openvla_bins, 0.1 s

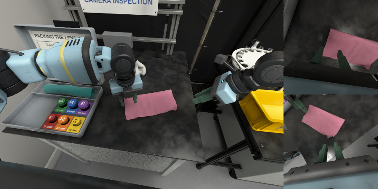R 212 14 444, -48 36 80, 56 -58 60, 22. L -56 30 503, 0 64 77, 96 -21 18, 44. Base. Head 8 50. Camera 463, 0 -64 -77

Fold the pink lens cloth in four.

131 130 120 137 116 131 59 128 127 129 128 128 128 117 128 128 128 128 128
